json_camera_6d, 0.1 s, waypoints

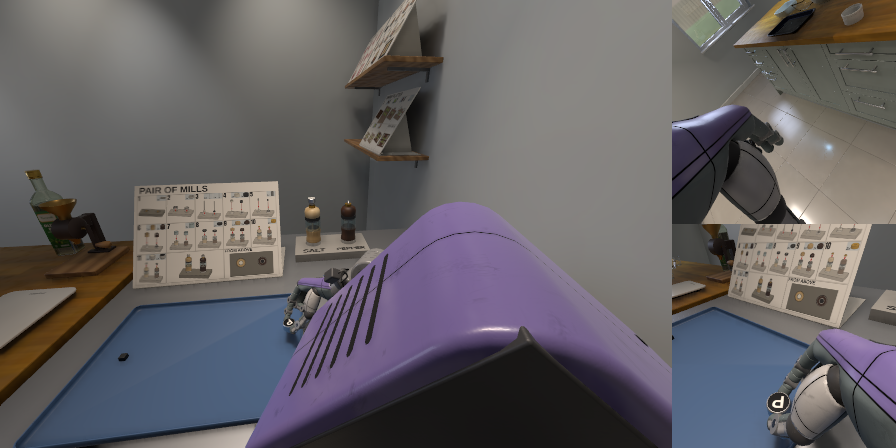R -96 211 527, -52 86 3, -51 -34 79, 10, tips 15 30 124, 16 65 125, 6 44 64, -10 42 57. L -376 399 -371, 0 92 40, 96 12 -26, 96, tips 15 12 123, 21 -106 124, 4 -106 125, -13 -107 122. Base. Head -73 24. Camera 1354, 0 -92 -40
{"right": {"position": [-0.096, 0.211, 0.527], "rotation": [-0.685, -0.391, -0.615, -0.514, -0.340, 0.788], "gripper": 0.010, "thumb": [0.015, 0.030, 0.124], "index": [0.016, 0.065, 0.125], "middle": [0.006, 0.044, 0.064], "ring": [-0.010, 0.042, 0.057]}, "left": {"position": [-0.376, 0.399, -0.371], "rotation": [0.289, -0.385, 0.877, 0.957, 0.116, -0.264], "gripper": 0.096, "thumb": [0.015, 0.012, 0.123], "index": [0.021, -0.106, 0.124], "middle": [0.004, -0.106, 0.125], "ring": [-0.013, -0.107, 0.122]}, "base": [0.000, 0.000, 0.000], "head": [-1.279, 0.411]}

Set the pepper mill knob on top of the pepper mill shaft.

{"right": {"position": [-0.080, 0.182, 0.552], "rotation": [-0.681, -0.383, -0.624, -0.521, -0.345, 0.780], "gripper": 0.000, "thumb": [0.017, 0.042, 0.120], "index": [0.017, 0.052, 0.122], "middle": [0.006, 0.044, 0.064], "ring": [-0.010, 0.042, 0.056]}, "left": {"position": [-0.376, 0.399, -0.370], "rotation": [0.289, -0.382, 0.878, 0.957, 0.115, -0.265], "gripper": 0.096, "thumb": [0.015, 0.012, 0.123], "index": [0.021, -0.106, 0.124], "middle": [0.004, -0.106, 0.125], "ring": [-0.013, -0.107, 0.122]}, "base": [0.000, 0.000, 0.000], "head": [-1.278, 0.411]}
